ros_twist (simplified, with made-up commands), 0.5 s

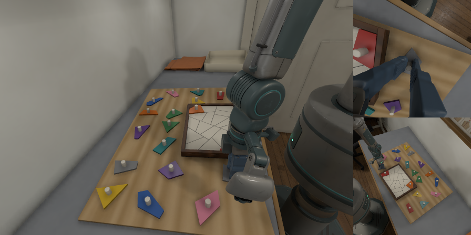R 278 315 28, 0 0 -100, -50 86 0, 12. Base. Camera 222 606 428, 52 -62 -59, -80 -59 -8

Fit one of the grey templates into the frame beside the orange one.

twist: {linear: {x: 0.005, y: -0.008, z: 0.062}, angular: {x: 0.00, y: 0.00, z: 0.00}}
gripper: {position: 0.008}
cmd_vel: {linear: {x: 0.000, y: 0.000}, angular: {z: 0.000}}
